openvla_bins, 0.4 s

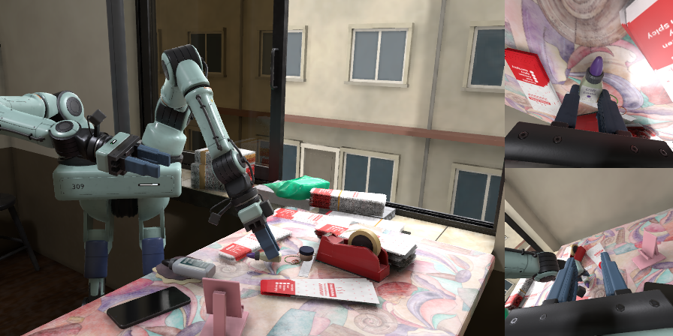R -197 -7 953, 94 26 -20, -31 51 -80, 37. L 47 196 1069, 46 89 4, 10 -10 99, 30. Camera 485, 2 -97 -24

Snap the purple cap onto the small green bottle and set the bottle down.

128 128 128 128 128 128 99 128 135 130 128 128 127 66
